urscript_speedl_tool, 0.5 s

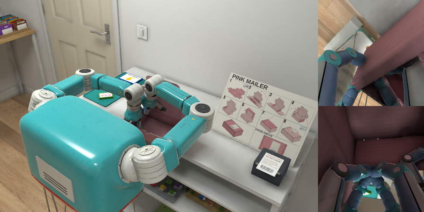R -61 871 1243, -23 90 36, -97 -18 -19, 0, tips 0 -7 119, 5 0 119, 0 6 121, -5 0 120. L -117 934 1171, -6 100 4, 57 0 82, 7, tips 0 10 115, 18 0 118, 0 -11 116, 0 0 110. Base. Camera 968, 1 56 83, 100 -1 0

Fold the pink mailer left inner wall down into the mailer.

speedl(in_tool([0.000, 0.000, 0.000, 0.00, 0.00, 0.00]), a=5) # right
rq_move(254) # right
set_thumb([0.000, -0.017, 0.010]) # right
set_index([0.025, 0.000, 0.016]) # right
set_middle([0.000, 0.025, 0.017]) # right
set_ring([-0.026, 0.000, 0.016]) # right
speedl(in_tool([0.000, 0.000, 0.000, 0.00, 0.00, 0.00]), a=5) # left
rq_move(255) # left
set_thumb([0.000, 0.000, 0.000]) # left
set_index([0.000, 0.000, 0.000]) # left
set_middle([0.000, 0.000, 0.000]) # left
set_ring([0.000, 0.000, 0.000]) # left
set_base([0.000, 0.000, 0.000])
